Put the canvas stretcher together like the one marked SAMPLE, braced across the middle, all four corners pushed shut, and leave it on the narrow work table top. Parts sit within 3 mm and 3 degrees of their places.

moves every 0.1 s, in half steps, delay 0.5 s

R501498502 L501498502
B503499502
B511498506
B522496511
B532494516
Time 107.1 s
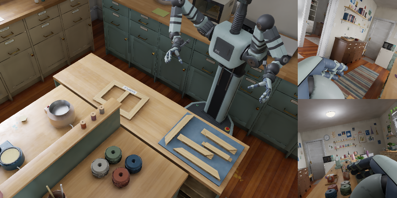C547 R557752566522529407414461467081t513490603i518589604m503590605r489590602e563702662 L655736488413535466467509594080t513510603i518411604m503411605r489410602e671678567

L493504495 B541492521
R495504497 B548492525
B552491527
B554491528
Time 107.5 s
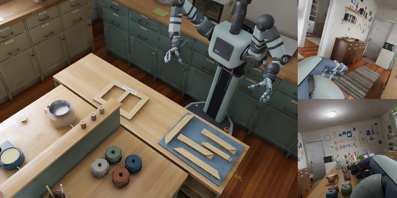C547 R556751564523529407414461466081t513490603i518589604m503590605r489590602e561701661 L655736487413535465465509593080t513510603i518411604m503411605r489410602e670678566

B553491528
B550492527
B546492524
B539493520
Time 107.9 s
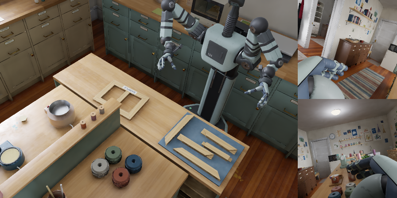C547 R544752547529529409417461461081t513490603i518589604m503590605r489590602e545701646 L648736477416535459460509591080t513510603i518411604m503411605r489410602e660678558

B530494516
B519496510
B508498505
hold
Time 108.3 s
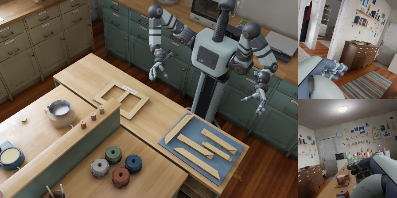C547 R533752525536530412420461454081t513490603i518589604m503590605r489590602e525701624 L642737463419535452452509587080t513510603i518411604m503411605r489410602e647678546

hold
hold
hold
hold
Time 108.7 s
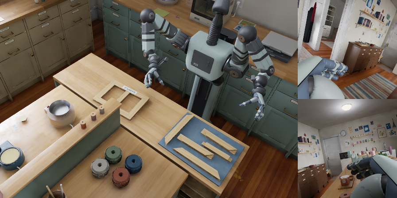C547 R527752513540530413422461451081t513490603i518589604m503590605r489590602e514701610 L638737456421535449449509585080t513510603i518411604m503411605r489410602e640678538

hold
hold
hold
hold
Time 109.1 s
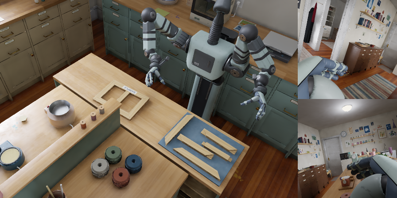C547 R528751515540529413422461451081t513490603i518589604m503590605r489590602e514701610 L640736458421535449449509585080t513510603i518411604m503411605r489410602e640678538

hold
R508508493504496507500t500503501i500497501m500497500r500497500 L493516498503504495500t500497501i500503501m500503500r500503500
R517518486507492518500t500506501i500494501m500493500r500493500 L485536495507508489500t500494501i500506501m500507500r500507500
R530534474513484531500t500509501i500491501m500490500r500491500 L474566491514516480500t500491501i500509501m500510500r500510500
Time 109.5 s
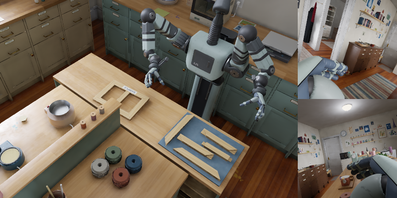C547 R527752514540529413422461451081t513490603i518589604m503590605r489590602e514701609 L639736457421535449449509585080t513510603i518411604m503411605r489410602e639678538

R541548465518478543500t500511500i500490500m500489500r500490500 L464592489518522472500t500489500i500510500m500511500r500511500
R549556458520472551500t500511500i500490500m500489500r500489500 L455608491520528467500t500489500i500510500m500511500r500511500
R549560458521470556500t500508500m500493500r500493500 L451614495520530467500t500492500m500507500r500506500e459544430
R548562461521470556500t500510500i500495500r500494500 L446614504518534466500t500490500i500505500r500506500e451552434
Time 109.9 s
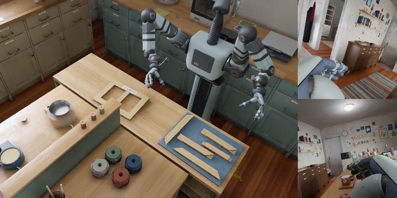C547 R528753513541532415425459449081t513491604i518588605m503588605r489588602e514701609 L638739457421538451451509586080t513509604i518412605m503412605r489412602e639678537

R547562465518470555500t500502500i500499500r500499500 L442612513517536467500t500498500i500501500r500501500e451554442
R544560468517468554500t500502500i500497500m500496500r500497500 L439602518512540468500t500498500i500503500m500504500r500504500e451554455
R542560469516468552500t500508500i500495500m500497500 L431590525509544471500t500492500i500505500m500503500e444554469
R542560472516466552500t501520497i500489499m500494499 L418568531508550472500t501480497i500511499m500506499r500502500
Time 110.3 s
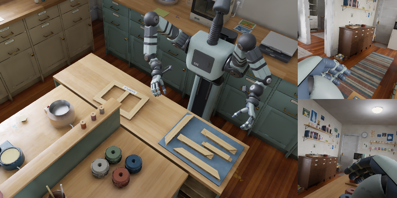C547 R537764506540556427450446432059t513503604i518575605m503575605r490576602e518700598 L630759455425559471468505594059t513496604i518425605m503425605r490425602e636683526

R542558472516464552500t500499500i500499500m500499500 L408546534503554473500t500501500i500501500m500501500
R542556475516462552500r500499500 L392532534498556476500
R543552476515460551500t499489501 L384528528492556481500e453520522
R543550479515460548500e543520461 L389528503484550487500e482516500
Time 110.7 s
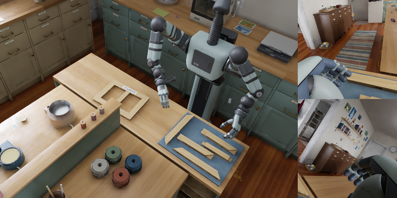C547 R546779498527579445491445417051t513508605i518571605m503572605r490572602e529699583 L618783458437577498496499600050t513492605i518429605m503429605r490428602e626694513

R544548481518458545500e518524472 L400528472478542493500e486528483
R545542485518456540500t500499500e503526479 L435530440476526494500
R545536491517458535500e502526480 L471528423478514495500
R534524497514468525500e498522486 L501520433483504496500
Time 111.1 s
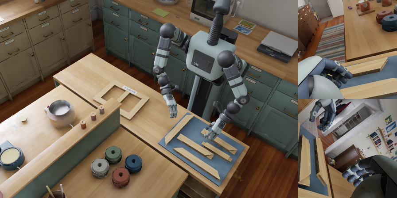C547 R554792492507591459533459415044t513512605i518568605m503569605r490570602e542701571 L597794465456587521535495594044t513488605i518432605m503431605r490430602e613702515

R525512502510478515500e495516491 L513510457490498498500
R512504505504488507500 L511502482
hold
hold
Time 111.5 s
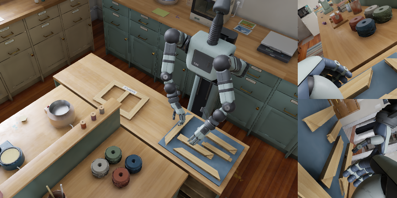C547 R563802488488595470568486428047t512509605i518569605m503570605r490570602e548705564 L580801457468593518558504581048t513491605i518431605m503430605r490430602e609708512

hold
hold
hold
R501496504 L501496504
